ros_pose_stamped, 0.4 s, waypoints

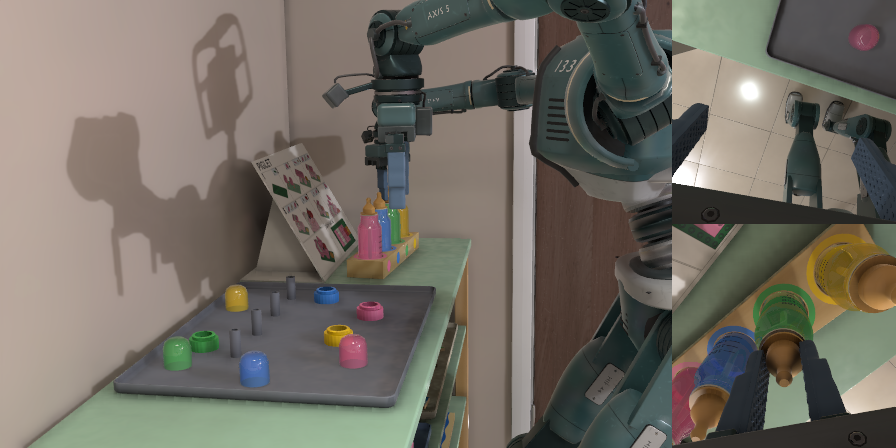R 436 -597 157, 0 0 -100, -62 -79 0, 25. L 367 273 294, 0 0 -100, 0 -100 0, 110. Base. Camera 309 1414 468, 12 -97 -19, -99 -12 -3
right_pose: {position: {x: 0.4363, y: -0.5969, z: 0.1570}, orientation: {x: 0.945, y: -0.326, z: 0.001, w: 0.001}}
right_gripper: {position: 0.0250}
left_pose: {position: {x: 0.3666, y: 0.2734, z: 0.2937}, orientation: {x: -1.000, y: -0.001, z: 0.000, w: 0.000}}
left_gripper: {position: 0.1100}
base: {forward: 0.0000, left: 0.0000, turn_left: 0.000}

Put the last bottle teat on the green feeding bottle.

right_pose: {position: {x: 0.4364, y: -0.5970, z: 0.1536}, orientation: {x: 0.945, y: -0.326, z: 0.002, w: -0.001}}
right_gripper: {position: 0.0215}
base: {forward: 0.0000, left: 0.0002, turn_left: 0.000}
